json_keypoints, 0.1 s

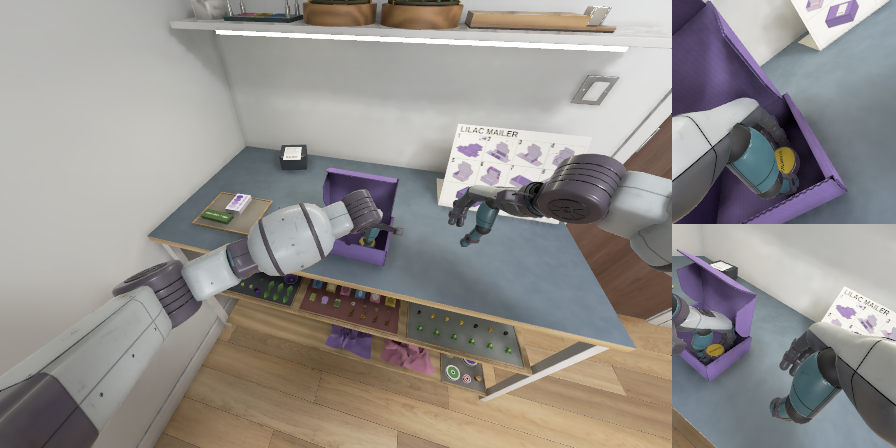R 618 -315 1007, 1 20 -98, 100 -3 0, 50, tips 21 23 153, 30 93 155, 6 93 155. L 724 -108 844, 0 0 -100, -96 29 0, 46, tips 22 -23 153, 30 -89 155, 6 -89 155. Base. Head 0 45. Camera 196 0 1447, 71 0 -71, 0 -100 0
{"right": {"points": [617.4, -339.2, 1124.7, 583.2, -314.1, 1007.1, 653.1, -316.1, 1007.2], "thumb": [21.1, 22.8, 153.1], "index": [29.7, 93.2, 154.6], "middle": [6.2, 92.9, 154.7]}, "left": {"points": [723.8, -108.1, 963.7, 692.2, -98.1, 843.8, 755.3, -117.3, 843.7], "thumb": [21.8, -22.7, 153.4], "index": [29.9, -88.8, 154.9], "middle": [5.7, -89.3, 154.6]}, "base": [0.0, 0.0, 0.000], "head": [0.002, 0.784]}

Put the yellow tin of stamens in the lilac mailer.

{"right": {"points": [617.3, -339.0, 1124.8, 582.8, -313.8, 1007.2, 653.4, -315.8, 1007.3], "thumb": [21.2, 22.5, 153.1], "middle": [6.2, 92.2, 154.6]}, "left": {"points": [723.2, -107.7, 963.9, 691.3, -97.7, 843.9, 755.5, -117.1, 844.0], "thumb": [21.2, -22.1, 153.4], "index": [30.2, -89.5, 154.8], "middle": [5.9, -90.3, 154.7]}, "head": [0.000, 0.784]}
